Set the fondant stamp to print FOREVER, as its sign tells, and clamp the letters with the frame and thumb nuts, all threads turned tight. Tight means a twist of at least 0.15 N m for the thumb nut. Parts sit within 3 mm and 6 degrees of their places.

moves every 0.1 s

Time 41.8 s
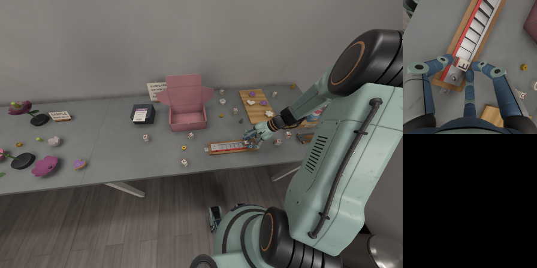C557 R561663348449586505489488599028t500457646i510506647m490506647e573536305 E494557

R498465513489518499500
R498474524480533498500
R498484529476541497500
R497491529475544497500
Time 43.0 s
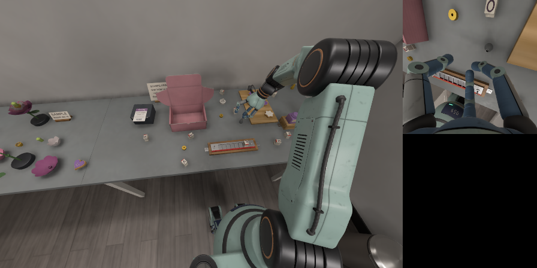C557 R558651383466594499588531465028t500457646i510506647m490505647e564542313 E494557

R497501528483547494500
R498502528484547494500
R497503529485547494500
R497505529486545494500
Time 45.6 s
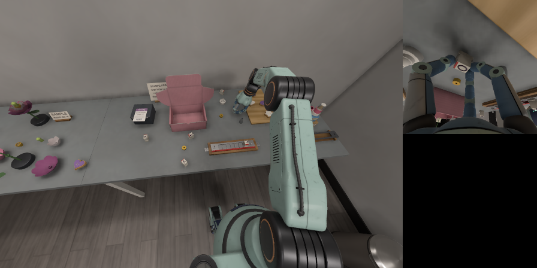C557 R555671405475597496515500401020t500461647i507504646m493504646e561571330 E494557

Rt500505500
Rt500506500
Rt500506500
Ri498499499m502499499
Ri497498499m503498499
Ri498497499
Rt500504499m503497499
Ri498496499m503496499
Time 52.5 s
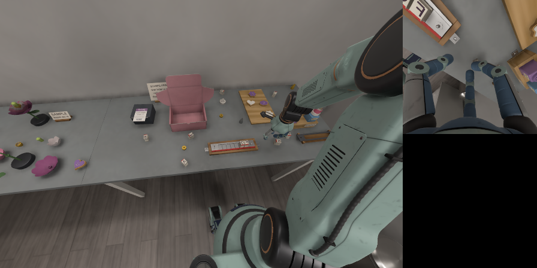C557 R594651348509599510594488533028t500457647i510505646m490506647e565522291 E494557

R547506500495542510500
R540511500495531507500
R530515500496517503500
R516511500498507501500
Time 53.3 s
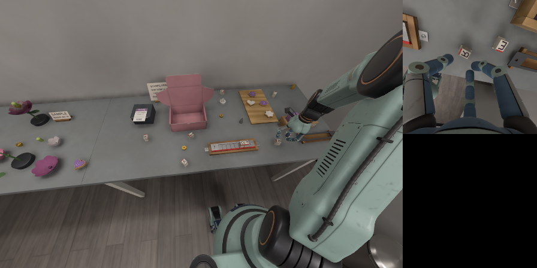C557 R612656348500600500599500486028t500457647i510505646m490506647e578531298 E494557

hold
hold
R501512501
R502524502
R501526502500499500500
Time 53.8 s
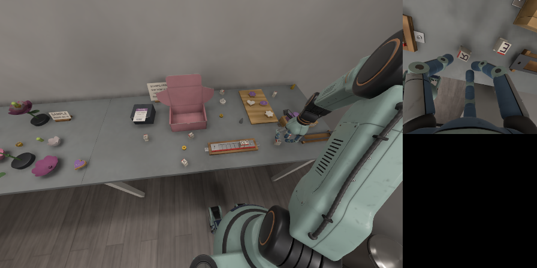C557 R613662348500600500599500486028t500457647i510505646m490506647e580534301 E494557

R500521501
R499518500
R498515500
R499508500
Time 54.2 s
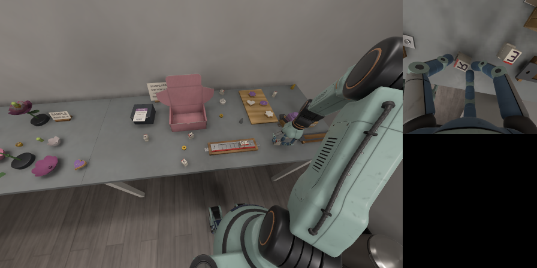C557 R613670348500600500599500487028t500457647i510505646m490506647e582539304 E494557

R499502500
hold
R500500500
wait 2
Rt500506500i497499500m504498499
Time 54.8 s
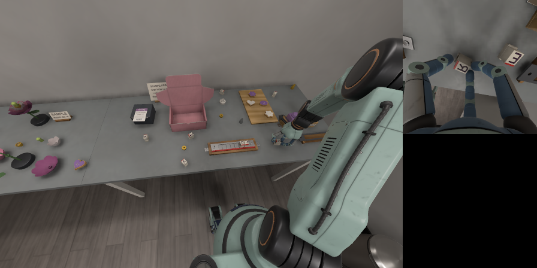C557 R612671348500600500599500487028t500457647i510505646m490506647e582539305 E494557

Rt500505501
Rt500505501m504498499
Rt500505500i497498499
Rt500506500
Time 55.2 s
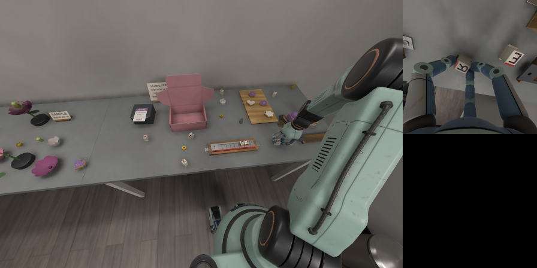C557 R612671348500600500599500487020t500463648i508504646m493504646e582539305 E494557

Rt500506500m501499499
Rt500506500
Rt500507499i496497498m502498498
Rt500509498m504496497
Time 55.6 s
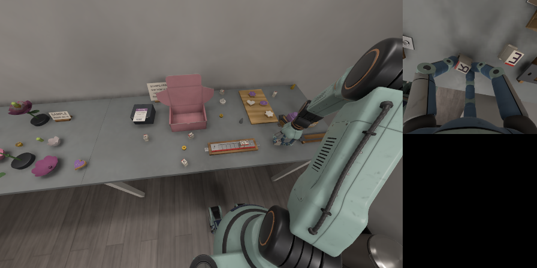C557 R612671348500600500599500487018t500466648i507505646m493505646e582539305 E494557

Rt500509497m504495497
Rt500509497i496495497
Rt500509498i496494497
R500497500t500509498m503495498
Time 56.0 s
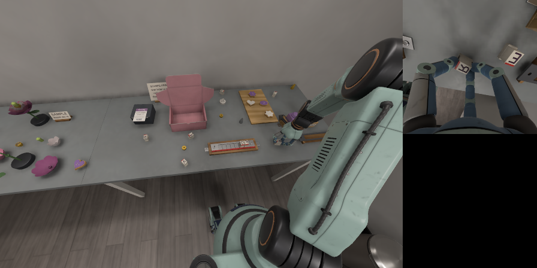C557 R612671348500600500599500487017t500467648i507505646m493505646e582539305 E494557

R500481500
R497465500501498499500
R480460499504485497500
R463464498507470495500
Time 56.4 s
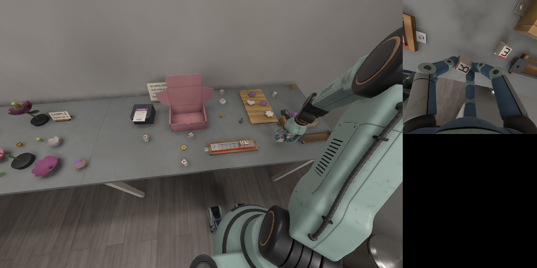C557 R609658348502600503600498497017t500467648i507505646m493505646e576530298 E494557

R452476498508459493500
R447488498507454492500
R445494498504452493500
R445497499501451494500
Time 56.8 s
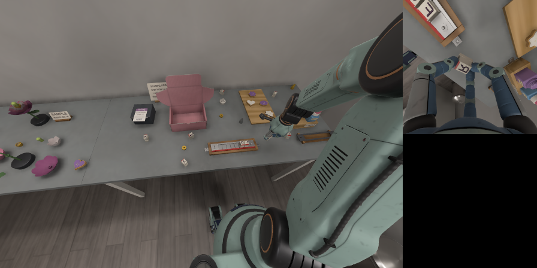C557 R587651348507598517580484558017t500467648i507505646m493505646e562520288 E494557

R445500500496451496500
R445502500491451497500
R445504501488452498500
R448507501487456500500
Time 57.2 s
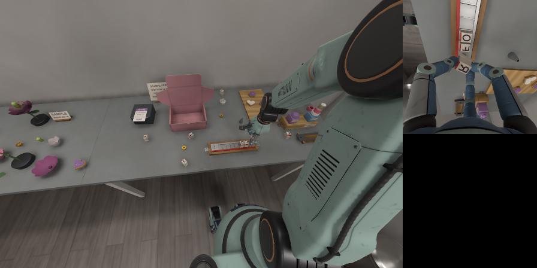C557 R562651347503600509518490598017t500467648i507505646m493505646e554520289 E494557

R457513500489469501500
R468518500493484501500
R483520500497494501500
R495519500
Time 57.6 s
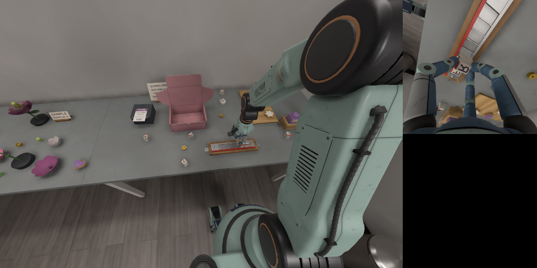C557 R548659346501600499487501599017t500467648i507505646m493505646e549525296 E494557

R500517500
R501514500
R500508500500500500500
R500503500
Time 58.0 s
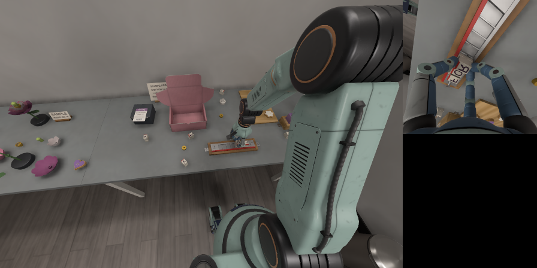C557 R547664346501600499486501599017t500467648i507505646m493505646e549528301 E494557

hold
hold
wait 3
R501500500
R502501500
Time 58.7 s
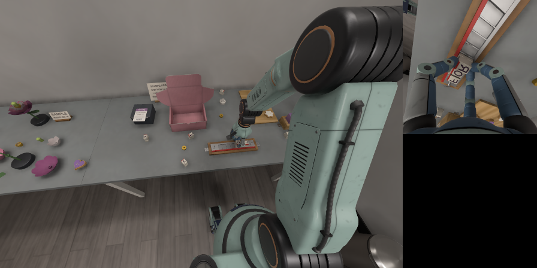C557 R548665347501600499486501599017t500467648i507505646m493505646e549528301 E494557

R501503500
R500505500
R500506500
R500505500
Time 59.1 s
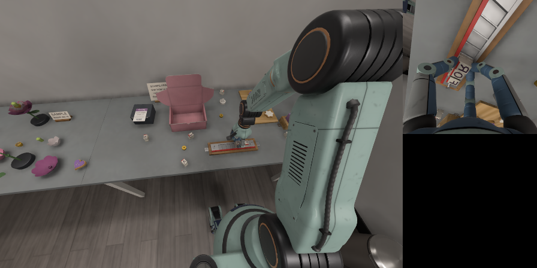C557 R548667346501600499486502599017t500467648i507505646m493505646e549529302 E494557

R500503500
hold
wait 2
Rt500494500i503501500m497501500
hold
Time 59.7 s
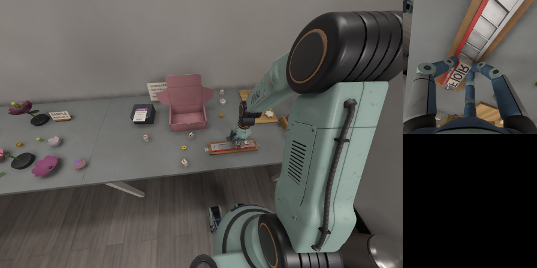C557 R548667346501600499486501599018t500466648i507505646m493505646e549530303 E494557

Rt500494500
Rt500494500i503502500m497502500
Rt500493500i501501500m499501500
Rt500496500
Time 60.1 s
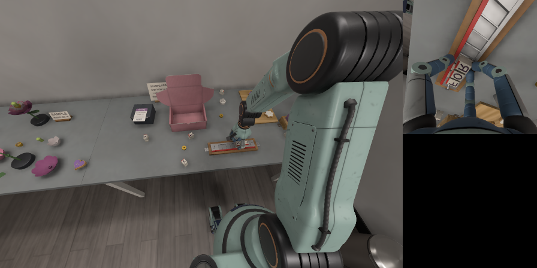C557 R548667346501600499486501599029t500458648i510507646m490506646e549530303 E494557

Rt500499499
Ri500499500
hold
Rm500499500
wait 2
R500483500
R497467500501502500500
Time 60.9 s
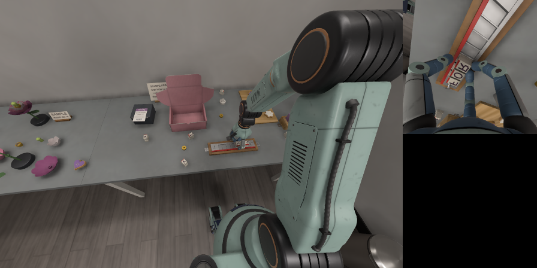C557 R548665346501600499486501599029t500457647i510506646m490506646e549528300 E494557

R481464502503514501500
R464472504505528502500
R456481506507538503500
R453490506507543504500
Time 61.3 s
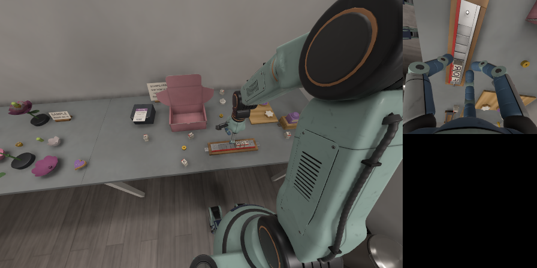C557 R535652348499600506524494597029t500457647i510506646m490506646e545521291 E494557

R453496506505545506500
R453498507503546508500
R454499507500546507500
R452500506498547507500
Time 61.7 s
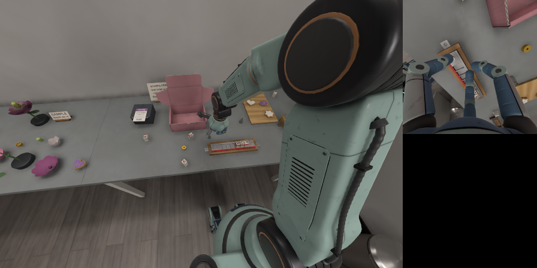C557 R514650351497599512580496559029t500457647i510506646m490506646e537522291 E494557

R452501507496546505500
R453502507494545503500
R451504508493546502500
R452507507493542500500
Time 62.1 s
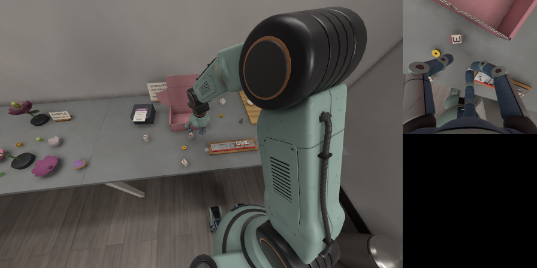C557 R492651353498600505600502494029t500457647i510506646m490506646e526529296 E494557

R460513506495529499500
R471516504498515499500
R486511502499506500500
hold
